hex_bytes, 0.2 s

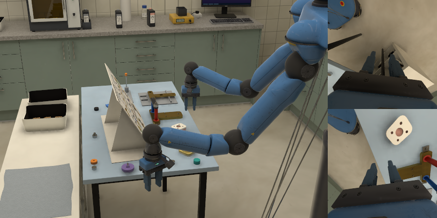R 142 959 2066, 0 100 0, -100 0 -5, 33. L -40 958 1353, 0 100 0, -80 0 -59, 39. Base. Camera 1065, 0 42 91, 100 0 0

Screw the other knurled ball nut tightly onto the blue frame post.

800800800800800800A658008008008008008009527EC9287B8
